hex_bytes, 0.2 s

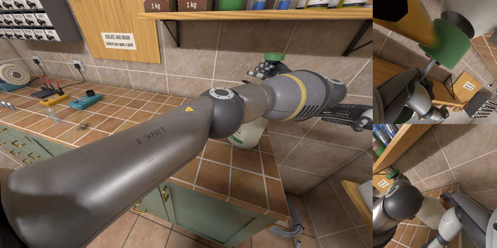R 383 201 271, -92 36 16, 25 23 94, 81, tips 13 -31 89, 18 110 90, 4 111 91, -10 111 87, -26 105 70. L 214 129 442, -93 -18 33, -32 -7 -95, 7, tips 13 -6 104, 6 -17 68, 4 -35 56, -8 -32 49, -17 -31 42. Camera 442, 0 64 77, 100 0 0

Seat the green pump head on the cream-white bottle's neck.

7FF8007FF80080080000080080080080080080080080080080080080080080080080C8118077EF80F7E4E9A8008008008008008008008008008008008008047DE82B
